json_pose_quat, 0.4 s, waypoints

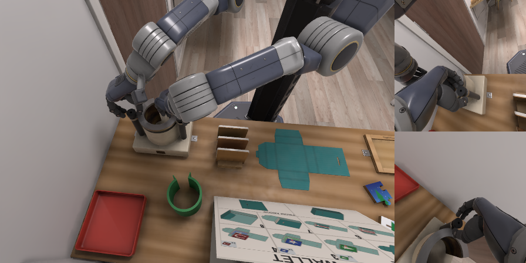R 616 -124 171, -1 0 -100, 72 -69 -1, 31, tips 15 24 124, 24 69 125, 6 70 125, -10 41 62, -21 40 56. L 520 -9 171, 0 0 -100, 23 97 0, 30, tips 15 -24 124, 21 -70 125, 4 -69 125, -13 -70 121, -27 -72 109. Base. Camera 704 263 640, -33 -37 -86, -72 69 -2
{"right": {"position": [0.616, -0.124, 0.171], "rotation": [0.001, -0.919, -0.393, 0.004], "gripper": 0.031, "thumb": [0.015, 0.024, 0.124], "index": [0.024, 0.069, 0.125], "middle": [0.006, 0.070, 0.125], "ring": [-0.010, 0.041, 0.062], "little": [-0.021, 0.040, 0.056]}, "left": {"position": [0.520, -0.009, 0.171], "rotation": [0.000, -0.118, -0.993, 0.001], "gripper": 0.030, "thumb": [0.015, -0.024, 0.124], "index": [0.021, -0.070, 0.125], "middle": [0.004, -0.069, 0.125], "ring": [-0.013, -0.070, 0.121], "little": [-0.027, -0.072, 0.109]}, "base": [0.000, 0.000, 0.000]}

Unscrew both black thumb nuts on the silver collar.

{"right": {"position": [0.616, -0.123, 0.170], "rotation": [0.002, -0.900, -0.436, 0.005], "gripper": 0.024, "thumb": [0.015, 0.026, 0.124], "index": [0.024, 0.067, 0.125], "middle": [0.006, 0.065, 0.124], "ring": [-0.010, 0.040, 0.066], "little": [-0.021, 0.039, 0.060]}, "left": {"position": [0.520, -0.010, 0.170], "rotation": [0.001, -0.070, -0.998, 0.001], "gripper": 0.024, "thumb": [0.015, -0.027, 0.124], "index": [0.021, -0.067, 0.125], "middle": [0.004, -0.066, 0.125], "ring": [-0.013, -0.066, 0.121], "little": [-0.027, -0.068, 0.109]}}
